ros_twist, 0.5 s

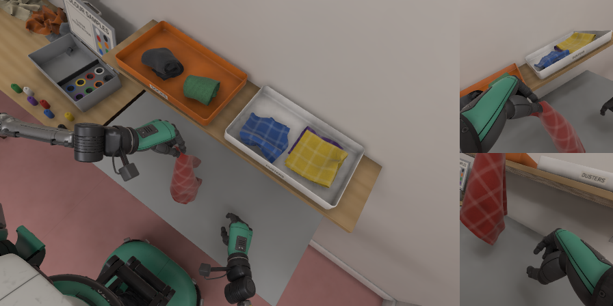R 459 -135 143, 24 45 -86, 90 24 37, 16, tips 15 25 124, 16 69 126, 6 43 74, -10 40 66, -21 39 59. L 492 72 375, 17 -33 -93, -96 15 -23, 0, tips 15 -44 125, 16 -58 127, 6 -46 63, -10 -43 56, -22 -42 51. Base. Camera 322 -132 978, 38 15 -91, 58 -81 11

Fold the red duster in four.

right_twist: {linear: {x: 0.012, y: 0.031, z: 0.013}, angular: {x: 0.37, y: 0.23, z: 0.00}}
right_gripper: {position: 0.016}
right_thumb: {thumb_x: 0.000, thumb_y: 0.000, thumb_z: 0.000}
right_index: {index_x: 0.000, index_y: 0.000, index_z: 0.000}
right_middle: {middle_x: 0.000, middle_y: 0.000, middle_z: 0.000}
right_ring: {ring_x: 0.000, ring_y: 0.000, ring_z: 0.000}
right_little: {little_x: 0.000, little_y: 0.000, little_z: 0.000}
left_twist: {linear: {x: -0.002, y: 0.013, z: -0.001}, angular: {x: 0.00, y: 0.00, z: -0.56}}
left_gripper: {position: 0.001}
left_thumb: {thumb_x: 0.000, thumb_y: 0.000, thumb_z: 0.000}
left_index: {index_x: 0.000, index_y: 0.000, index_z: 0.000}
left_middle: {middle_x: 0.000, middle_y: 0.000, middle_z: 0.000}
left_ring: {ring_x: 0.000, ring_y: 0.000, ring_z: 0.000}
left_little: {little_x: 0.000, little_y: 0.000, little_z: 0.000}
cmd_vel: {linear: {x: 0.000, y: 0.000}, angular: {z: 0.000}}
